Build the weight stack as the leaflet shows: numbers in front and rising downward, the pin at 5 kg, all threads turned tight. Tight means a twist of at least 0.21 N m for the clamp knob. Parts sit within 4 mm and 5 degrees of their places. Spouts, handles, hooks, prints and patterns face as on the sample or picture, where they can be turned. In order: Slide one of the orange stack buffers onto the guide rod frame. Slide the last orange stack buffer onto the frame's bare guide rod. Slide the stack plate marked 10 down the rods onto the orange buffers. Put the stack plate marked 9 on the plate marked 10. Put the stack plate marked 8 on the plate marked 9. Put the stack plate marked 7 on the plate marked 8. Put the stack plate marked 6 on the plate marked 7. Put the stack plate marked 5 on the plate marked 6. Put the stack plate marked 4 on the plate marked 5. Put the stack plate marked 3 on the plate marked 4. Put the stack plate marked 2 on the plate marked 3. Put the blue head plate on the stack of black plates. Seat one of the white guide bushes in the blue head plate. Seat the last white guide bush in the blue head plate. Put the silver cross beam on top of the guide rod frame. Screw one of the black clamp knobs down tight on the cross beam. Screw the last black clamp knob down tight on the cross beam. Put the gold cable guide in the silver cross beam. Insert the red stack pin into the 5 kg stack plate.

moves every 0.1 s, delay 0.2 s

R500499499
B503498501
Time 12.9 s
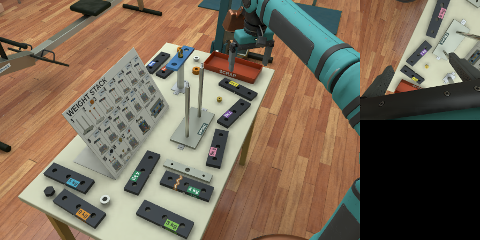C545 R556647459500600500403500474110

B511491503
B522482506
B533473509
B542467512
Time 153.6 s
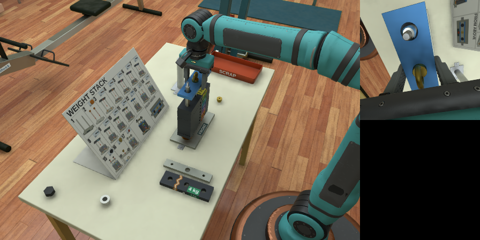C545 R513671466499600501410499543054

R501505500
R501510500
R501510500
hold
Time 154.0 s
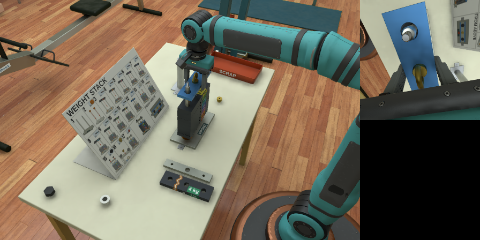C545 R513673466499600501410499543054

hold
hold
R502500499
R502505499
R501509499
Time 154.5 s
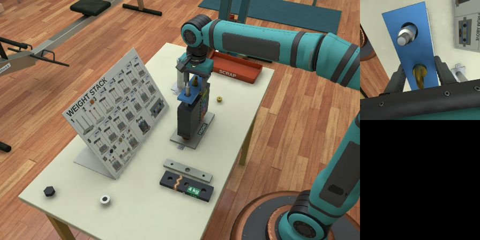C545 R513676466499600501410499543054

R501509499
R501505499
hold
hold
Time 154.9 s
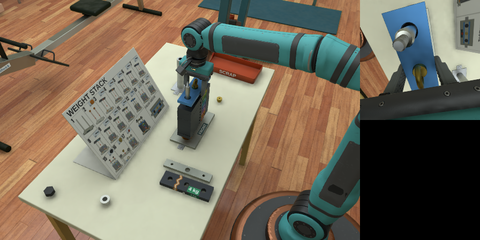C545 R513679466499600501410499543054

hold
R501497500500500500506
R501498500
R501500500
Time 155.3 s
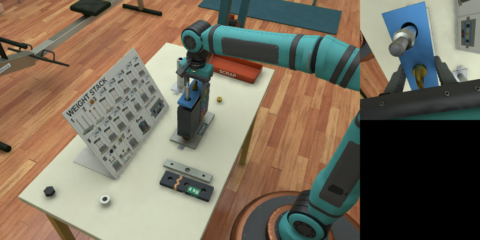C545 R513681465499600501410499543054

R501501500
R502501500
R502501499
R501502500
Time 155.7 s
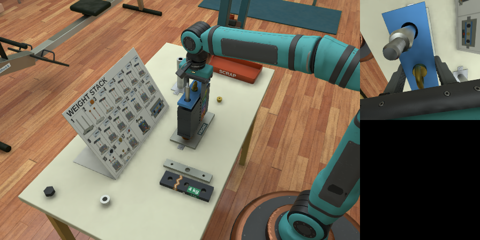C545 R513682466499600501410499543054

R501504500
R501505500
R501506500
hold
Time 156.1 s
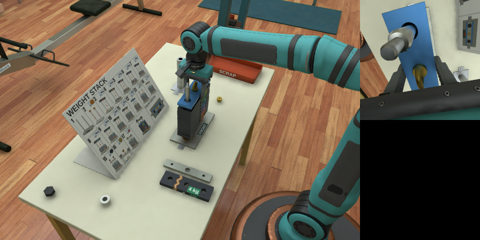C545 R513682466500600500410500543054

hold
R501503499
R502500499
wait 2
R503500499
hold
R503500498
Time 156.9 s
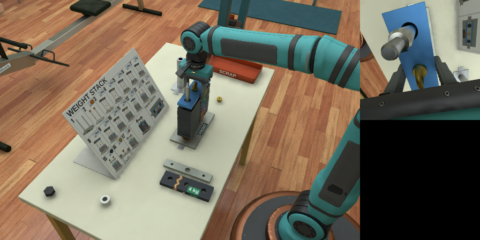C545 R513682466499600500410499543054

hold
R503500498
hold
hold
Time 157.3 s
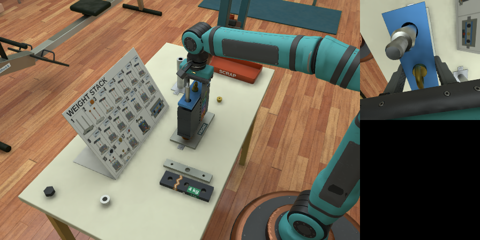C545 R513682466498600501410498543054

R501497499499500498509
R500494500
hold
R500494500
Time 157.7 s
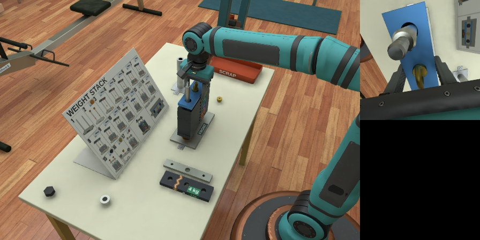C545 R513682466499600501410499543054

R501498499
hold
R501496500
hold
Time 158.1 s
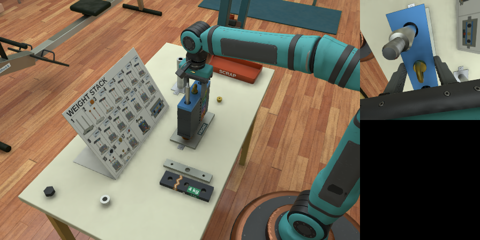C545 R513682466500600501410500543054

hold
R501494499500499500490
R501492499
hold
R501494499
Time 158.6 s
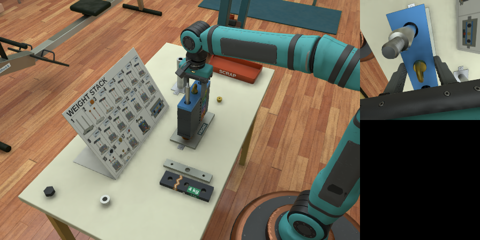C545 R513681466500600500410500543054

hold
R501497499
hold
hold
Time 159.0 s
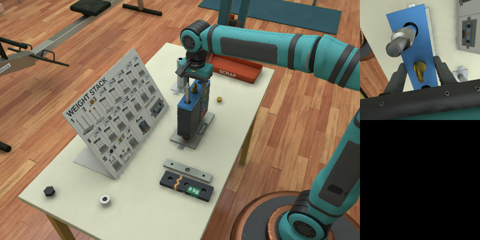C545 R513681466500600500410500543054

hold
R501494499
R501492499500501500500
hold
hold
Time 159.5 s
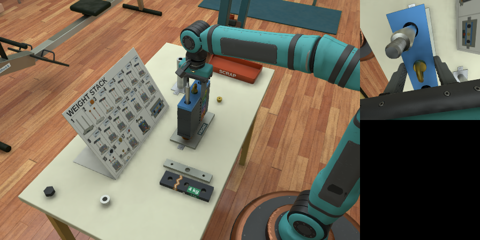C545 R513681466500600500410500543054

R502496500
R502497500
hold
R501497499
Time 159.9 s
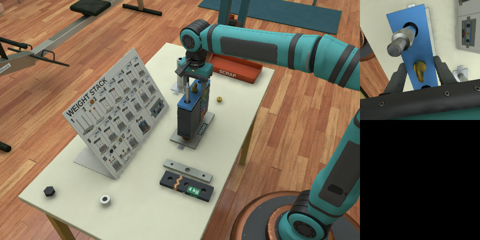C545 R513680466500600500410500543054

R501496499
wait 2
R501494499
R501492499
R501492499500499501500
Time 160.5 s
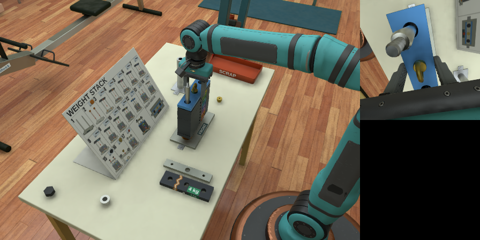C545 R513680466500600500410500543054

hold
R502496500
R501497499
hold
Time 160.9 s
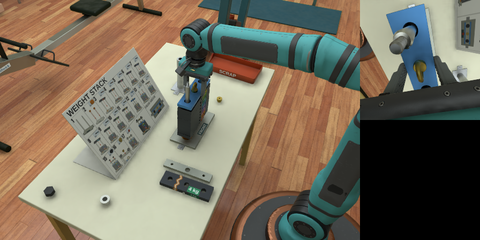C545 R513679466500600501410499543054

R501497499
hold
hold
hold
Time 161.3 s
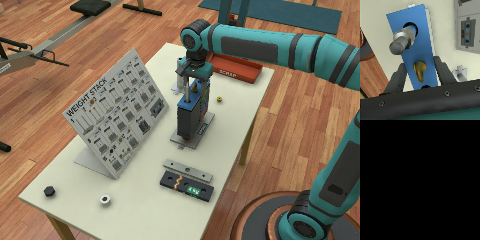C545 R513680466500600501410499543054

R501496500499501500500
R501497501
R501499501
R501499500
R501499499
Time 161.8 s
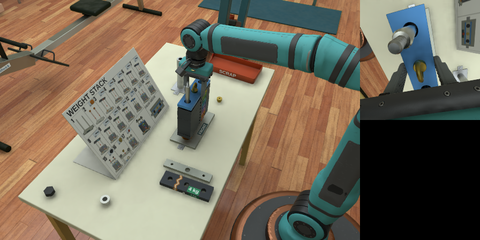C545 R513680466500600500410500543054

R501498499
hold
hold
hold
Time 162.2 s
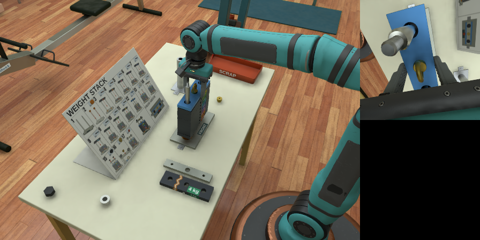C545 R513681466500600500410500543054

R501499499500500500524
hold
hold
R501500500
R501494500
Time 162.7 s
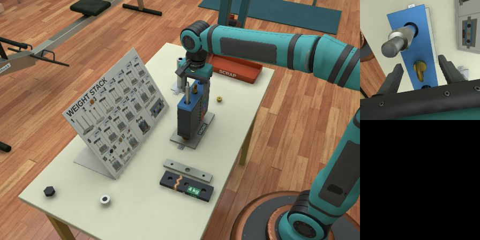C545 R513681466500600500410500543078

R501483500
R501470499500500500474
R501462498
R498461492
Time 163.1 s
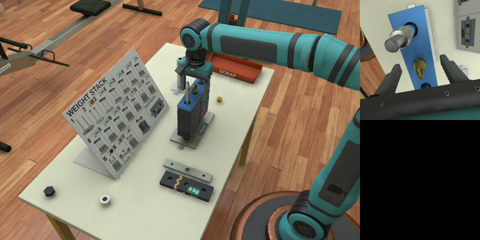C545 R513678466500600500410500543078

R494466483500499500500
R486475467501497500500
R477486451501494500500
R469496439501491499500
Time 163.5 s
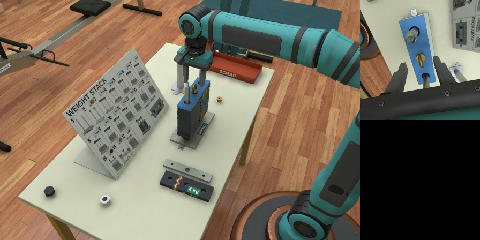C545 R511665461500600500410500543052

R464505434500488499500
R460511433500485500500
R458515434500482500500
R456517435500478500500
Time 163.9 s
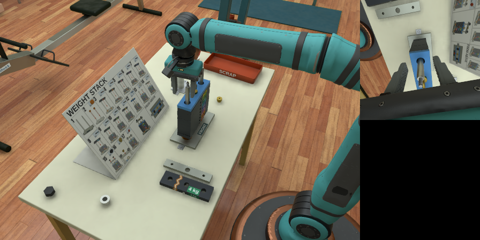C545 R501665443501600501406501533052

R455518438500475500500
R453517440499473501500
R452517442499471501500
R451516444499469501500
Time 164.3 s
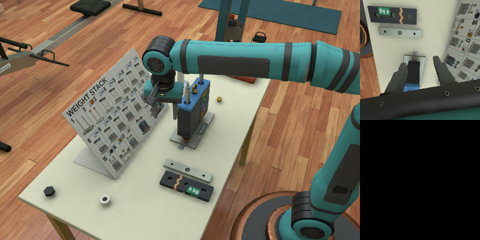C545 R486671421501600503400501508052

R450515445499468500500
R448515448499467500500
R446516450499468500500
R444521454498469501500
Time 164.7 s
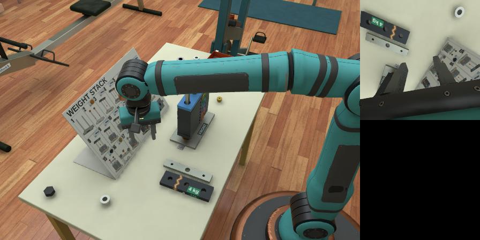C545 R467677400501600502405501467052

R444527457498472501500
R448537464498477500500
R455547472499483500500
R465557482499489500500
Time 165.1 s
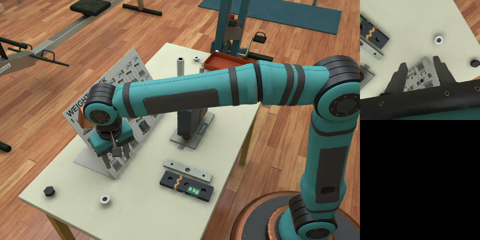C545 R450684387500600501420501440052

R476563489499493501500
R486560494499496501500
R494549497
R498532499
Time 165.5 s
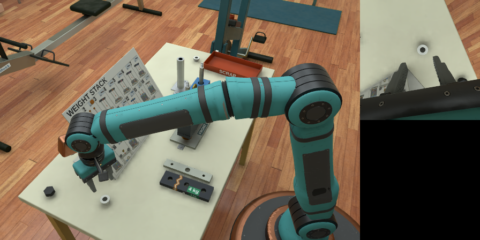C545 R438703381500600500429501430052

R500516500
hold
hold
hold
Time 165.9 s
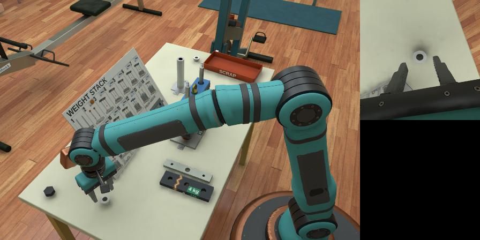C545 R437714380500600500429500429052

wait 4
R501499500
hold
hold
R502507499
R502516499
R502524499
R501524499
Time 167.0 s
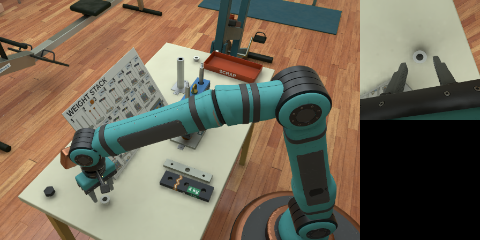C545 R437715380500600500429500429052

R501516499
hold
hold
R501498500500500500460
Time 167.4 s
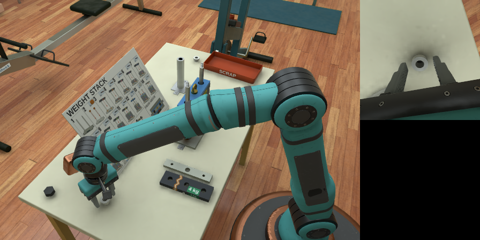C545 R437724380500600500429500429052

R501498500500500500460
R501499500500500500460
R501499499500500500471
hold
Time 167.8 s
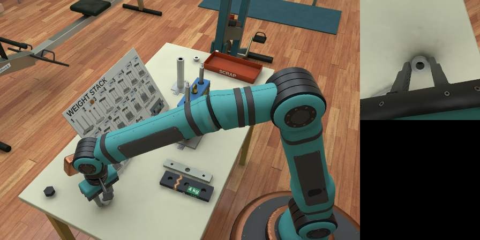C545 R437724380500600500429500429029

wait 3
R502489500
R503477500500499500500
R510459501500497500500
R519448504501495500500
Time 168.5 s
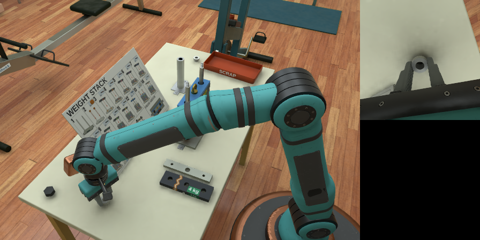C545 R437723380500600500429500429029

R529440511501493500500
R537436519501493500500
R541438528500493500500
R543440534500493500500
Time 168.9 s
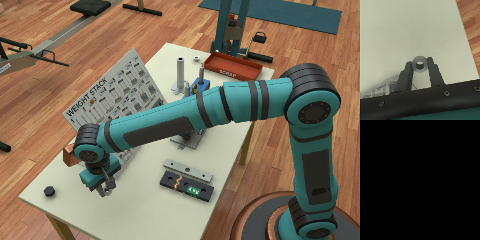C545 R442708382500600500433500426029

R542444540500494500500
R542445542501494500500
R542447545501495500500
R542447546501496499500
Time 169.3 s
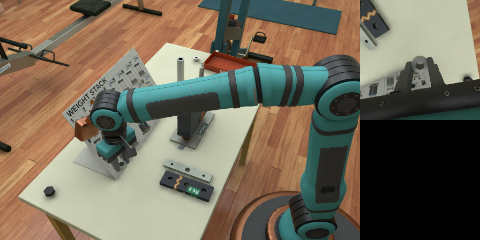C545 R458685394500600500440500420029

R542448547501496499500
R542448547500496499500
R543449547500495500500
R544449547500495500500
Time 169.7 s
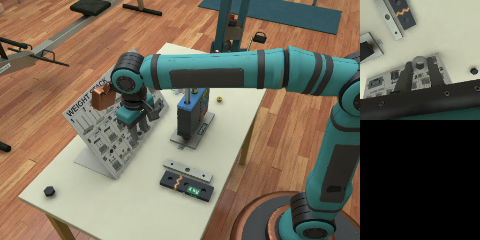C545 R470670408500600500444500417029

R545452548501494500500
R546455549501494499500
R547465551501494499500
R547475552500494499500
